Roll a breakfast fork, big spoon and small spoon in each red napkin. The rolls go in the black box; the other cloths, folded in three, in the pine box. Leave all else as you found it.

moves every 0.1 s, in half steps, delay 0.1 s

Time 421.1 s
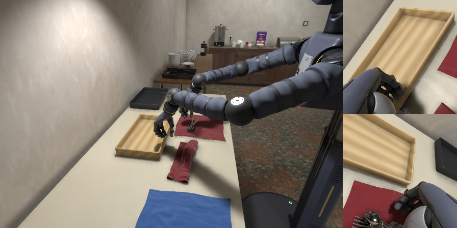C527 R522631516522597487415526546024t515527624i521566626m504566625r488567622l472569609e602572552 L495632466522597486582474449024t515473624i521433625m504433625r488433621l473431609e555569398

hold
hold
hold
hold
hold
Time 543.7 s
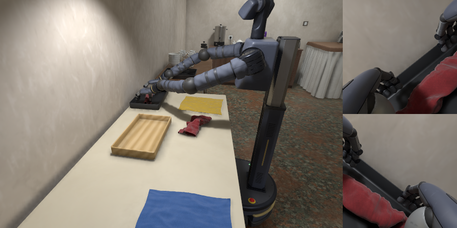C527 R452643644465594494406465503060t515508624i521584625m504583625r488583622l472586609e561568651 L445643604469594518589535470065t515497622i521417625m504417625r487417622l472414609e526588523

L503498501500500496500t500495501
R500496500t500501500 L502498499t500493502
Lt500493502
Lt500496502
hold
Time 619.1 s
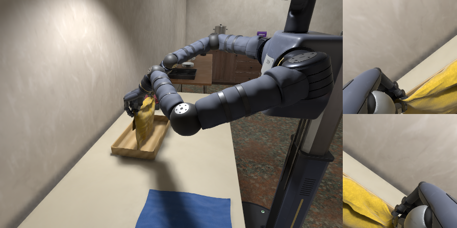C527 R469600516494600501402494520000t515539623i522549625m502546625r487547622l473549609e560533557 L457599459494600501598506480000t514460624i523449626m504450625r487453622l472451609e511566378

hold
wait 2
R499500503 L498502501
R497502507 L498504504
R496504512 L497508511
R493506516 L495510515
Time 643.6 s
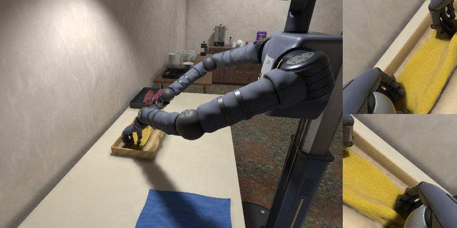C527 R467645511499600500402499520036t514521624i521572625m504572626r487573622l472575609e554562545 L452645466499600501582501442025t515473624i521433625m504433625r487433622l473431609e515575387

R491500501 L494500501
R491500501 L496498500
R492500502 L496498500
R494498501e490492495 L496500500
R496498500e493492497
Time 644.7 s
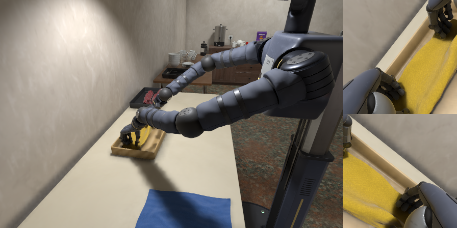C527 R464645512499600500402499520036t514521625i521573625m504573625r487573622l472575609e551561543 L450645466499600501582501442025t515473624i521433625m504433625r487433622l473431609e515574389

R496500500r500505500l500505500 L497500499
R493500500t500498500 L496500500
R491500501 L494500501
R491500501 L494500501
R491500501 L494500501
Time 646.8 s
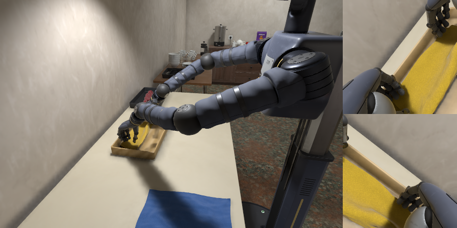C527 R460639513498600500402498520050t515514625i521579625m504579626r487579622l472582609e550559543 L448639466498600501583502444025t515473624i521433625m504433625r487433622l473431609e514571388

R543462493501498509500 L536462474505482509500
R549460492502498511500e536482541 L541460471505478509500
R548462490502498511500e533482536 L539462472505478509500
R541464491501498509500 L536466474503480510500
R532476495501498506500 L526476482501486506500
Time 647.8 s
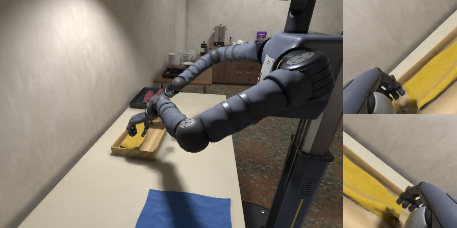C527 R475626510486599503403486518050t515514625i521579625m504579626r487579622l472582609e562554556 L461626457486599505593514466025t515473624i521433625m504433625r487433622l473431609e515573369

hold
B500500507
B500500520
R499500498 B500500536
R499500494 B500500549
L499500494 B500500560
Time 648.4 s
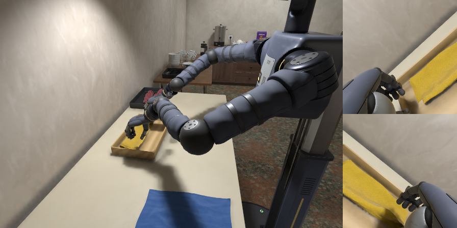C527 R471626503486599501402486513050t515514625i521579625m504579626r487579622l472582609e556554553 L460626449486599504595514471025t515473624i521433625m504433625r487433622l473431609e519573364

R500498496 B500500568
L501500497 B500500573
B500500575
R500500500 B500500574
B500500571
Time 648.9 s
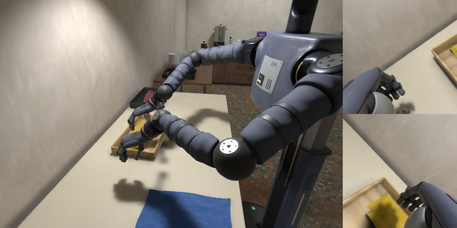C527 R459626464486599498402486488050t515514625i521579625m504579626r487579622l472582609e528554534 L460626409486599500599514495025t515473624i521433625m504433625r487433622l473431609e539573341

B500500564
B500500554
B500500542
L500498504 B500500529
R500500504 B500500514
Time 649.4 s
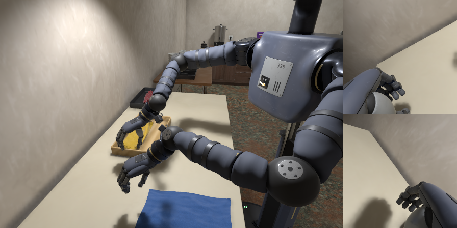C527 R455626428487599496407486467050t515514625i521579625m504579626r487579622l472582609e508554512 L470626375486599498598514517025t515473624i521433625m504433625r487433622l473431609e561573326

L499498505
R500500504
hold
hold
hold
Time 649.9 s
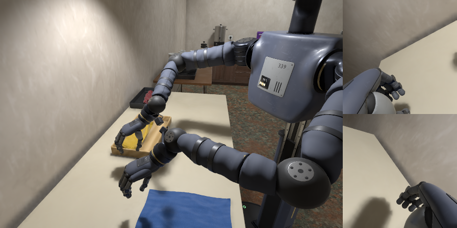C527 R456626425487599495408486464050t515514625i521579625m504579626r487579622l472582609e506554510 L471625372486599497597514519025t515473624i521433625m504433625r487433622l473431609e563573325

R509502492500502500500t500499500i500501500m500501500r500501500l500501500 L505502492500502500500t500506500i500494500m500494500r500494500l500494500
R518504484499506498500 L507504484t500514500i500487500m500486500r500489500l501489500
R534506470501510497500r500501500 L514506468501506497500r500489500
R545508459502514496500 L521508457501510495500r500491500l500493500
R554512451502516496500 L525510445501510495500m500498500l499496500
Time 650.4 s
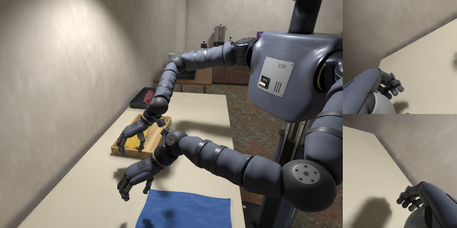C527 R459626422488599495406487468051t515514625i521580625m504580626r487580622l472583609e506556507 L472626369487599497598514517047t515484624i521422625m504422625r487423622l473421609e565572323

R559512446501516495500e489520443 L528512441500510496500
R559512446501518495500e491520438 L528514439500512496500
R558512449501518495500e496524435 L527514440501512495500
R558514449501518495500e500528434 L527512440501512495500
R558514449500518496500e502526433 L527512440501512495500
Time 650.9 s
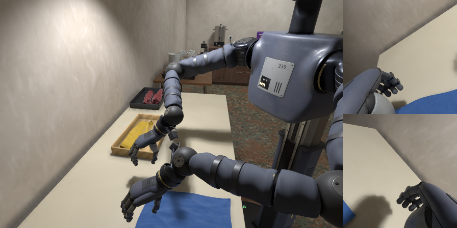C527 R475630409492600498402492483051t515514625i521580625m504580626r487580622l472583609e504562492 L479630354491600499599509507052t515487624i521420625m504420625r487419622l472417609e575569312

R558514449501516495500 L528514441501512495500
R554512451502516496500 L527514444500512496500
R547512458501514497500 L524514451500510496500e524480478
R540516466501512497500 L521514457500508496500
R531518474501510497500 L516516469501506497500
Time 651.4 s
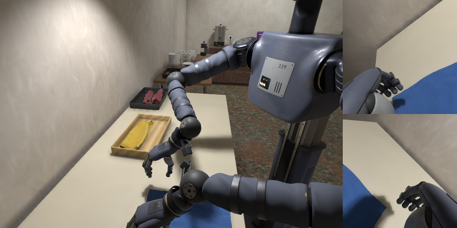C527 R489633396496600500400496498051t515514625i521580625m504580626r487580622l472583609e505569475 L487633339496600500600504496052t515487624i521420625m504420625r487419622l472417609e584565305

R524518478501508497500 L514518477501506497500
R521518480499508498500 L515520482499506498500
R521518480499506498500 L512520481499506498500
R522518482499506498500 L513520483
R520516483500506500500e511508472 L511518484500504500500
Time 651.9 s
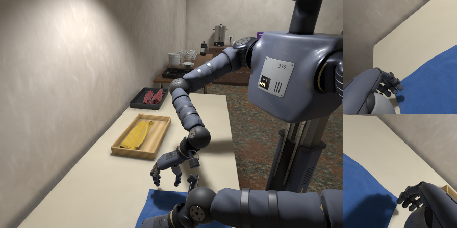C527 R496638389498600500400498506051t515514625i521580625m504580626r487580622l472583609e509574466 L491638332498600500600502490052t515487624i521420625m504420625r487419622l472417609e587564303

R520518483500506500500 L511518484499506498500
R518516484499506498500 L510516485
R514514489 L508510490502502499500
R509506492500502500500 L504506495502502499500
R505504497500502500500
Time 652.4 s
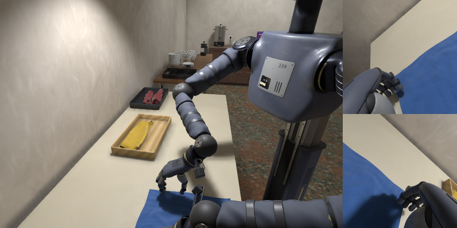C527 R501642385499600500401499511051t515514625i521580625m504580626r487580622l472583609e512577460 L493643328499600500599501487052t515487624i521420625m504420625r487419622l472417609e589564302

L500500500
hold
hold
R500500500 L501502502
R500502500 L501504502
R500506500 L498506501
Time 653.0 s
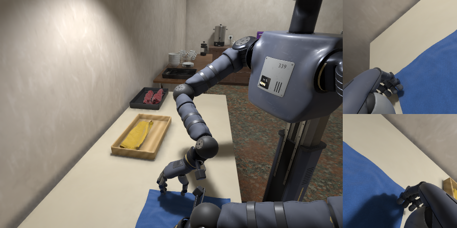C527 R502643385499600500401499512051t515514625i521580625m504580626r487580622l472583609e513578460 L494643328499600500599501486052t515487624i521420625m504420625r487419622l472417609e589564302

R501510502 L498508501
R501510502 L501510502
R499510503 L501512502
R498512501 L500512500
R498512501 L498510501
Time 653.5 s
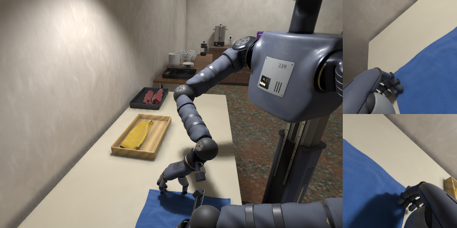C527 R502645385499600500401499512051t515514625i521580625m504580626r487580622l472583609e513579460 L494645328499600501599501486052t515487624i521420625m504420625r487419622l472417609e588565303

R500510500 L500510500
R501510502 L501510502
R501508502 L501508502
R501506502 L501506502
hold
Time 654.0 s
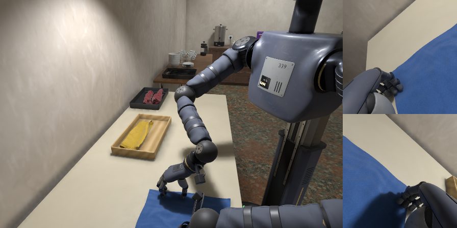C527 R502648385499600500401499512051t515514625i521580625m504580625r487580622l472583609e514580460 L494648328499600500599501486052t514487624i521420625m504420625r487419622l472417609e588566304

R501506502502500499500 Lt501499500
hold
hold
Rt499504500i500496500m500496500r500496500l500496500 Lt501495500i500504500m500504500r500504500l500504500
Rt499505500i500495500m500495500r500495500 Li500505500m500505500r500505500l500505500
Ri500495500m500495500r500495500l500496500 Lt501495500i500505500m500505500r500505500l500505500
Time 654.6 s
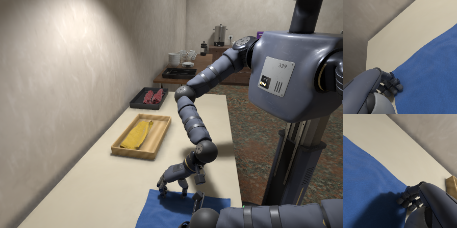C527 R502648385499600500401499512051t516514624i521580625m504580625r487580622l472582609e514580460 L494648328499600500599501486051t514487624i521421625m504420625r487419622l472418609e587566304

R498506501t500505500i500495500m500495500r500495500l500496500 L500506500t500495500i500505500m500505500r500506500l500505500
R498506501i500495500m500495500r500495500l500495500 Li500505500m500505500r500506500l500505500
Rt500504500i500495500m500495500r500495500l500495500 Lt500496500i500505500m500505500r500506500l500505500
Rt500505500i500496500m500495500r500495500l500495500 Lt500496500i500505500m500505500r500506500l500505500
Rt500505500i500496500m500495500r500495500l500495500 Lt500495500i500505500m500505500r500506500l500505500
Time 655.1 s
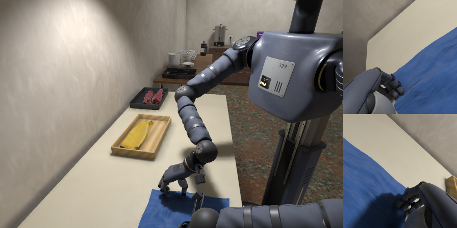C527 R502648385499600500401499512038t515518625i521571625m504572625r487571622l472574609e514580460 L494648328499600500599501486038t515482624i521429625m504429625r487429622l472427609e587566304

Rt500505500i500496500m500495500r500495500l500495500 Li500505500m500505500r500506500l500505500
Rt500506500i500496500m500495500r500495500l500495500 Lt501495500i500505500m500505500r500506500l501505500
Rt500506500i500496500m500495500r500495500l501495500 Lt501495500i500505500m500505500r500506500l501505500
Rt500506500i500495500m500495500r500495500l501494500 Lt501495500i500506500m500505500r500506500l500505500
Rt500507500i500495500m500495500r500495500l500494500 Lt500495500i500506500m500505500r500506500l500505500
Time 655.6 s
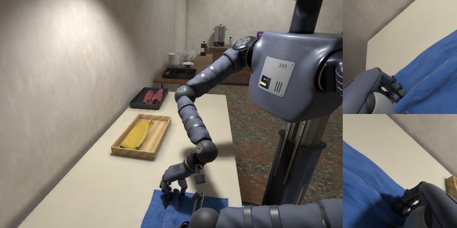C527 R502648385499600500401499512026t515523625i521565625m504564625r487564622l472567609e514580460 L494648328499600500599501486026t515477624i521436626m504436625r487438622l473434609e587566304

Rt500507499i500495500m500495500r500495500l500495500 Lt500494500i500506500m500505500r500506499l500505500
Rt500507499i500495500m500495500r500495500l500495500 Lt500494500i500506500m500505500r500506499l500505500
Rt500507500i500495500m500495500r500495500l500494500 Lt500494500i500506500m500505500r500506500l500505500
Ri500495500m500495500r500495500l500494500 Lt500494500i500506500m500505500r500505500l500505500
Rt500505500i500495500m500495500r500495500l500494500 Lt500494500i500507499m500505500r500505500l500505500
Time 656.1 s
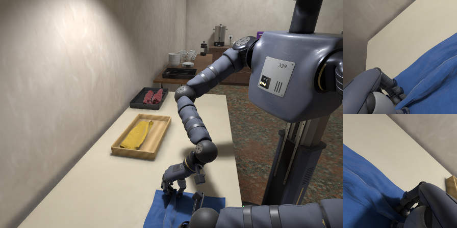C527 R502648385499600500401499512010t515532624i521557625m504557625r487556622l472558609e514580460 L493648328499600500599501486011t515471625i521445626m504444625r487447621l472442609e587566304

Rt501507500i500494500m500495500r500494500l500494500 Lt500493500i500507498m500505500r500504500l500505500
Rt501502499i500493499m500494499r500494500l500495500 Lt500497500m500506500l500505500
Ri500491498m500498499 Lt500498499i500504499m500506499l500504500
Rt501512497i499492497m500497498 Lt501484496i499509497m501504498
Rt502524493i498488495m500495497 Lt502473491i498514494m501506496
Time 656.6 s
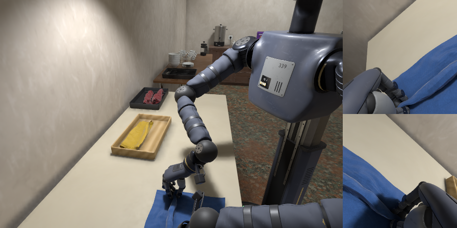C527 R501647385499600500401499512007t515531625i522554627m504553626r487548622l472550610e514580460 L493647328499600500599501486006t515470626i521449626m504449626r487453622l472450609e587566304

Rt503533488i498484493m500492496 Lt503464486i498518492m501508495
Rt503534486i498484493m501491496
Ri498486493m501490495 L499506498t503471487i499517492
Ri495488494 Lt503471487
Li499518492
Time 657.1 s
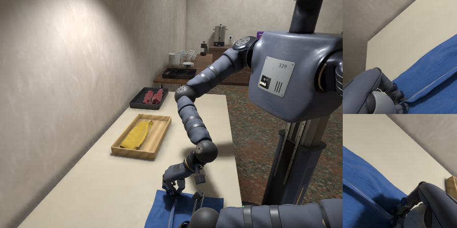C527 R502648385499600500401499512000t517537625i524548625m504553626r487547622l472549610e514580459 L494648328499600500599501486000t516464624i520450625m504450625r487453622l472451609e587566304

Rt505530487i500485493
hold
Lt502470487m501508496
hold
hold
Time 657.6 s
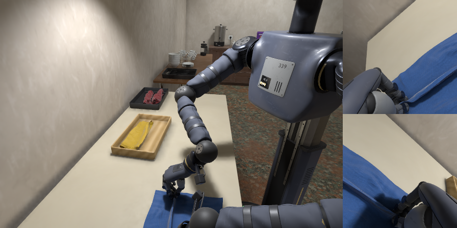C527 R502648385499600500401499512000t516540624i523551626m504552625r487547622l472549610e514580459 L493648329499600500599501486000t516464625i522450625m505450625r487453622l472451609e587566304

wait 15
R499502503 L501502497
R499492503e497484499 L501492497e497484499
R498476501e499468498 L501476497e497468499
R500458500e500456500 L499458498e500458500
R501448502e498452501 L502446499e502452499
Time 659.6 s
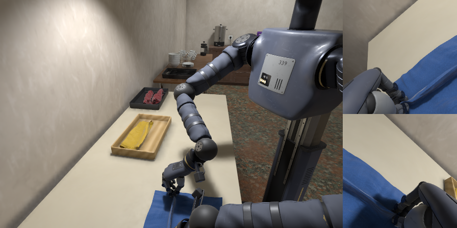C527 R501644385499600500401499512000t516540624i524551626m504552625r487547622l472549610e514577459 L493644328499600501599501486000t517463625i522450625m505450626r487453622l472451609e587563304

R501444502e497452502 L502444499e501450497
R501452502e498456501 L499452498e501454497
R498460501e498460501 L499460498e500460500
R498462501e501460502 L499462498e500462500
R499462503e501460502 L502460499e500460500
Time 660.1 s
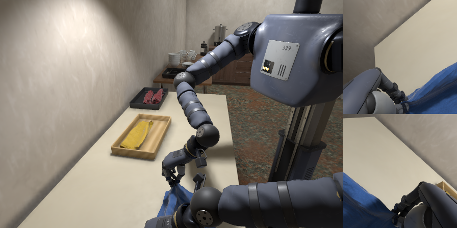C527 R501631385499600500401499512000t516540624i524551626m504552625r487547622l472549610e513565459 L493631328499600501599501486000t517463625i522450625m505450626r487453622l472451609e587551303

R501460502e501460502 L502460499e500458500
R501460502e500460500 L500458500e500458500
R500460500e500460500 L499460498e500460500
R500466500e500460500 L499464498e498462501
R501476502e504466500 L500476500e498468504
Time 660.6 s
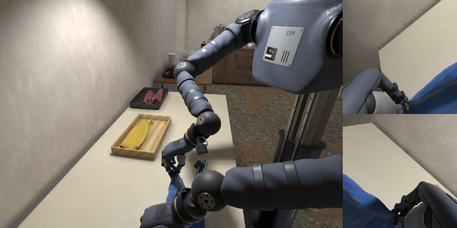C527 R501621385499600500401499512000t516540624i524551626m504552625r487547622l472549610e514554459 L493621328499600500599501486000t517463625i522450625m505450626r487453622l472451609e587540303

R501490502
hold
hold
hold
hold
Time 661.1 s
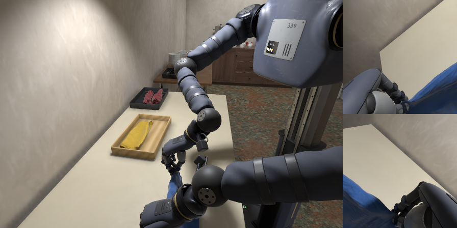C527 R502619385499600500401499512000t516540624i524551626m504552625r487547622l472549610e514550459 L493619328499600500599501486000t517463625i522450625m505450626r487453622l472451609e587536304

hold
R501498502
hold
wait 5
R498492504 L501492502
R495482508500498500500 L500482504498498501500
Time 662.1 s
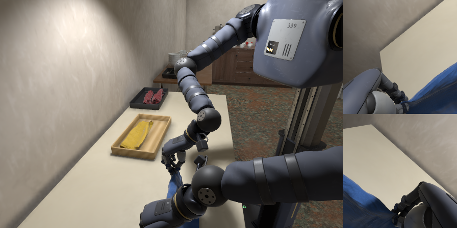C527 R502618385499600500401499512000t516540624i524551626m504552625r487547622l472549610e514550459 L493619328499600500599501486000t517463625i522450625m505450626r487453622l472451609e587536304

R494472513501496502500 L501472509499496503500
R492466519499494503500 L502464515501494502500
R490460522499494503500 L501460518501494502500
R487460524501492502500 L502458520498494501500
R487460524500492500500e477472532 L502458522498492501500
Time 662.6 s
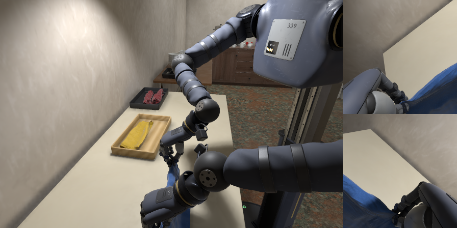C527 R500611389498600500400498509000t516540624i524551626m504552625r487547622l472549610e511546464 L494611331498600501599502490000t517463625i522450625m505450626r487453622l472451609e589535302

R488462526500492500500e479472536 L503460524501492502500
R487466529501492502500e482474536 L504464526501492502500
R485468530501490502500 L505466527500490500500
R486472532501490502500 L506470529500490500500
R485474533500490500500 L505472532498490501500
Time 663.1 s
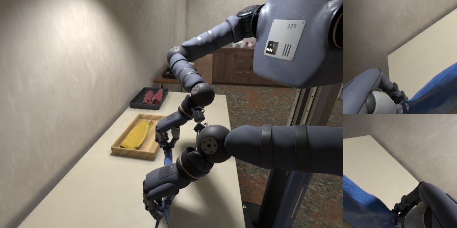C527 R496601396496600500400496500000t516540624i524551626m504552625r487547622l472549610e506540473 L495602338497600500600503498000t517463625i522450625m505450626r487453622l472451609e590534302

R484474535500490500500 L505474535498490501500
R483474538500490500500 L506476536501488502500
R483478538500488500500 L507476538501488502500
R483478538501488502500e494472552 L508478540500488500500e484500508
R484480540499488503500e497472553 L509482541500488500500
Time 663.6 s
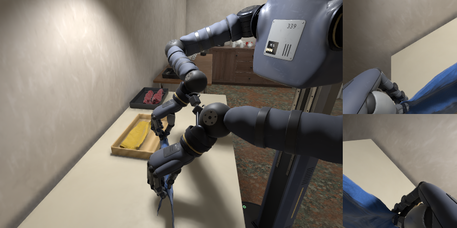C527 R492595405496600500401496491000t516540624i524551626m504552625r487547622l472549610e504534486 L496595347495600500600505508000t517463625i522450625m505450626r487453622l472451609e588535303

R483484541498488501500 L509484541498488501500
R483488541500488500500 L510488543498488501500
R484492540500488500500 L510490543500488500500
R483494538500486500500 L510494543500488500500
R483496538500486500500 L510496540500486500500
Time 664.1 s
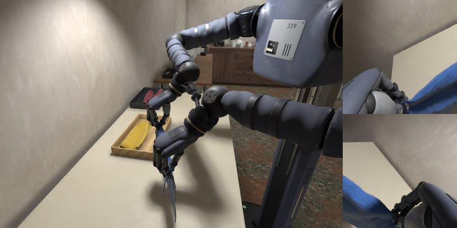C527 R487591415495600499402495480000t516541624i524551626m504552625r487547622l472549610e504529500 L498591358494600499598506519000t517463625i522450625m505450626r487453622l472451609e583537306

R483496538501486502500 L511496542500486500500
R484496540501488502500e513480548 L511496545500488500500
R486496539500488500500e514480547 L511496545500488500500
R486498539498486501500e518482545 L512498544500488500500
R487500536498486501500 L513500541500488500500
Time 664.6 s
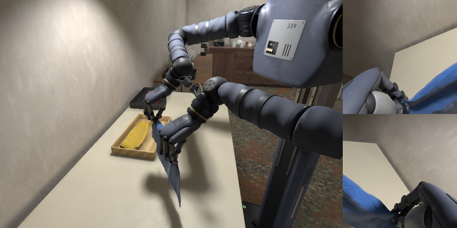C527 R484590425495600499405495468000t515541624i524551626m504552625r487547622l472549610e507524513 L501590370494600499595506530000t517463625i522450625m505450626r487453622l472451609e576542313

R486500532500488500500 L511500538498488501500
R489500525500492500500 L509498530500490500500e477506523
R492500519500494500500 L505498520500494500500
R496500509 L503500510
hold
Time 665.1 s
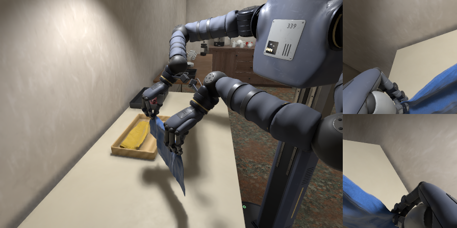C527 R481589432495600497409494460000t515541624i524551626m504552625r487547622l472549610e511521522 L503589379494600498592507539000t517463625i522450625m505450626r487453622l472451609e571545320

hold
hold
hold
hold
hold
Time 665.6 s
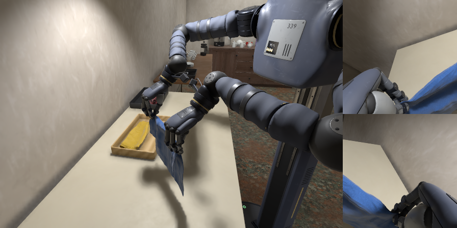C527 R481589432495600497409494459000t515541624i524551626m504552625r487547622l472549610e512521522 L503590379494600498592507539000t517463625i522450625m505450626r487453622l472451609e570545320

hold
hold
hold
B500500497
B500500488
B500500474
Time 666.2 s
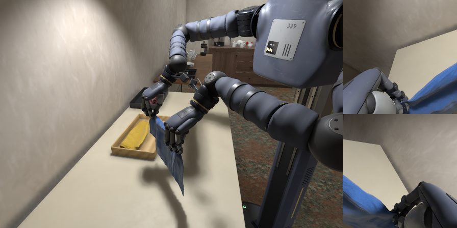C527 R481589433495600497409494459000t515541624i524551626m504552625r487547622l472549610e512521522 L503590380494600498592506539000t517463625i522450625m505450626r487453622l472451609e570545320

L498498501 B500500459
R499500505 B500500447
L500498504 B500500438
R499500505 B500500431
L501500502 B500500426
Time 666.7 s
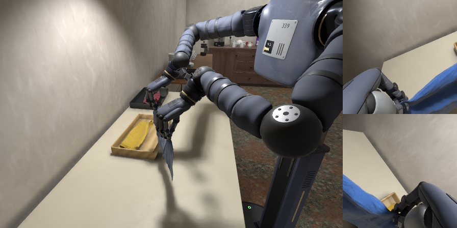C527 R483589457494600498403494476000t515541624i524551626m504552625r487547622l472549610e527521538 L495589401494600499597506522000t517463625i522450625m505450626r487453622l472451609e553545329

R501500502 B500500424
B500500424
B500500427
B500500432
L501500497 B500500441
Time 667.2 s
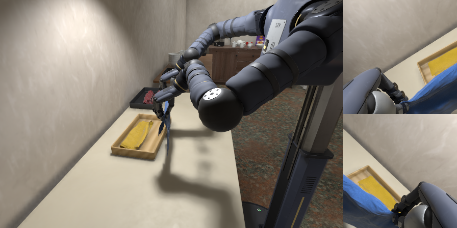C527 R495589493494600500400494504000t515542624i524551626m504552625r487547622l472549610e559521558 L491590436494600501600506495000t516463625i522450625m505450626r487453622l472451609e527545350

R499500498 B500500451
B500500464
R498500497 L500500496 B500500477
L499500494 B500500490
R498500497
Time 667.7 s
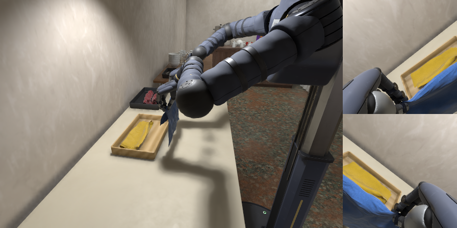C527 R504589510494600501402494518000t515542624i524551626m504552625r487547622l472549610e581521566 L493589453494600501598506480000t516463625i522450625m505450626r487453622l472451609e515545366

hold
hold
hold
hold
hold
